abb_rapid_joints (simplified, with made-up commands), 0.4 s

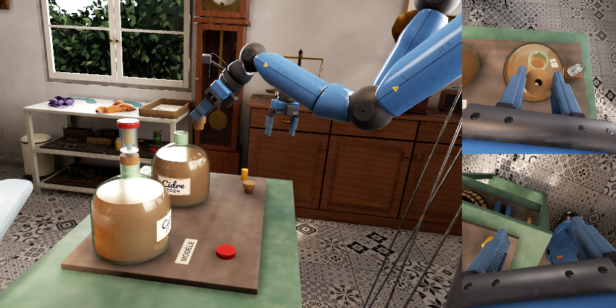R joints 31 13 103 1 -111 -149, 453 -437 162, 7 -2 -100, -88 -48 -5, 94. L joints -31 37 75 -14 -73 -160, 703 -96 280, 66 -12 -74, -18 -98 0, 38. Torso joints 785. Base. Camera 517 861 483, 9 -95 -31, -99 -11 5
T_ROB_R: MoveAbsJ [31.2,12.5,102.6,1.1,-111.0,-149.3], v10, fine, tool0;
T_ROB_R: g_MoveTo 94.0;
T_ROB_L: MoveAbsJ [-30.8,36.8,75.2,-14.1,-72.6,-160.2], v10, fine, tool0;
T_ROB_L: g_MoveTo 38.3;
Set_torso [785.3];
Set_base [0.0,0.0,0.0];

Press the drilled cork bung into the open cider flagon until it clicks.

T_ROB_R: MoveAbsJ [31.3,12.5,102.8,1.1,-111.0,-149.3], v10, fine, tool0;
T_ROB_L: MoveAbsJ [-29.2,44.8,59.5,-14.0,-64.5,-159.4], v200, fine, tool0;
T_ROB_L: g_MoveTo 28.6;
Set_base [0.1,-0.2,0.0];
